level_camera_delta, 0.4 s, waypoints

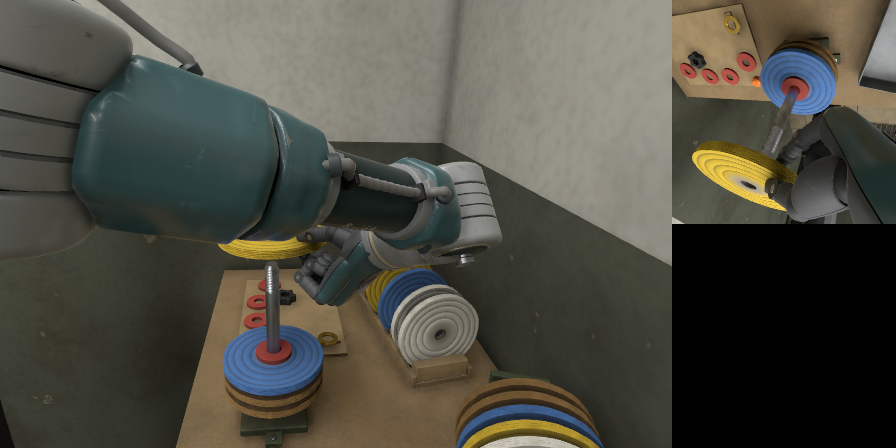R -33 221 494, -75 -3 66, -2 100 2, 0, tips 18 36 124, 19 57 125, 6 45 62, -10 43 56, -22 42 51. Base. Camera 527, 1 36 93, 100 -4 0

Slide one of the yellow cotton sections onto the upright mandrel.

R498562496503500504500t504523490i501477489m500500500r500500500l500500500 B500500500
